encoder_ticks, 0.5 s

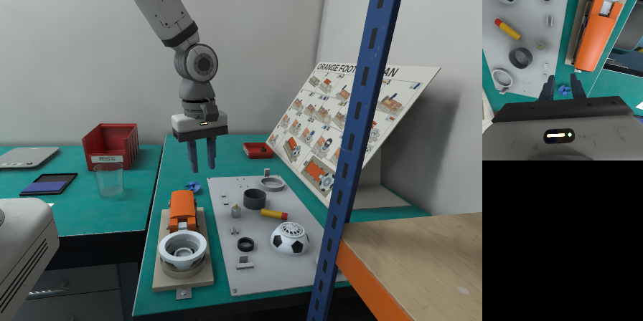R joints 67 20 124 4 31 -87, 241 -399 125, 6 -7 -100, -29 95 -8, 30. Torso joints 496. Base. Camera -334 -360 359, 91 -20 -36, -20 -98 5
2805,2274,3463,2089,2397,1064,30,496,0,0,2048

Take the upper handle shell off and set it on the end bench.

2873,2240,3565,2046,2384,1216,30,495,0,0,2048
